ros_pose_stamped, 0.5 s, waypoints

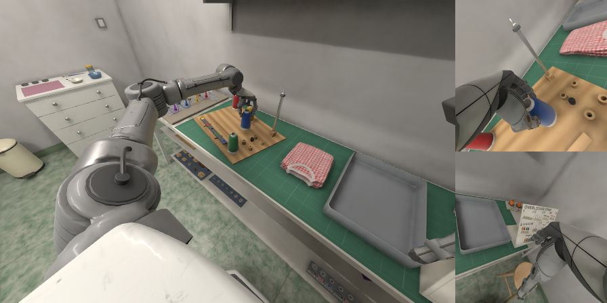R 350 -161 322, 0 0 -100, 54 -84 0, 104, tips 9 -10 133, 25 112 135, 7 113 135, -11 113 131. L 744 422 127, 0 1 -100, -83 56 0, 38, tips 14 -23 134, 26 -77 135, 6 -77 135, -11 -45 61. Base. Camera 120 53 551, 56 45 -70, 62 -78 0
right_pose: {position: {x: 0.3497, y: -0.1607, z: 0.3216}, orientation: {x: 0.960, y: 0.281, z: 0.001, w: 0.001}}
right_gripper: {position: 0.1037}
right_thumb: {thumb_x: 0.0088, thumb_y: -0.0100, thumb_z: 0.1331}
right_index: {index_x: 0.0249, index_y: 0.1123, index_z: 0.1349}
right_middle: {middle_x: 0.0065, middle_y: 0.1127, middle_z: 0.1353}
right_ring: {ring_x: -0.0114, ring_y: 0.1131, ring_z: 0.1313}
left_pose: {position: {x: 0.7445, y: 0.4225, z: 0.1269}, orientation: {x: -0.469, y: 0.883, z: 0.002, w: 0.002}}
left_gripper: {position: 0.0379}
left_thumb: {thumb_x: 0.0140, thumb_y: -0.0228, thumb_z: 0.1340}
left_index: {index_x: 0.0261, index_y: -0.0769, index_z: 0.1353}
left_middle: {middle_x: 0.0065, middle_y: -0.0770, middle_z: 0.1352}
left_ring: {ring_x: -0.0107, ring_y: -0.0454, ring_z: 0.0607}
base: {forward: 0.0000, left: 0.0000, turn_left: 0.000}

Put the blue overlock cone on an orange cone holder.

right_pose: {position: {x: 0.3496, y: -0.1609, z: 0.3218}, orientation: {x: 0.960, y: 0.281, z: 0.001, w: 0.000}}
right_thumb: {thumb_x: 0.0088, thumb_y: -0.0099, thumb_z: 0.1331}
right_index: {index_x: 0.0249, index_y: 0.1122, index_z: 0.1349}
right_middle: {middle_x: 0.0065, middle_y: 0.1127, middle_z: 0.1354}
right_ring: {ring_x: -0.0114, ring_y: 0.1130, ring_z: 0.1314}
left_pose: {position: {x: 0.7151, y: 0.4060, z: 0.2349}, orientation: {x: -0.461, y: 0.887, z: 0.001, w: -0.002}}
left_gripper: {position: 0.0231}
left_thumb: {thumb_x: 0.0150, thumb_y: -0.0373, thumb_z: 0.1310}
left_index: {index_x: 0.0249, index_y: -0.0685, index_z: 0.1334}
left_middle: {middle_x: 0.0065, middle_y: -0.0710, middle_z: 0.1337}
left_ring: {ring_x: -0.0106, ring_y: -0.0461, ring_z: 0.0602}
base: {forward: -0.0001, left: 0.0000, turn_left: 0.001}
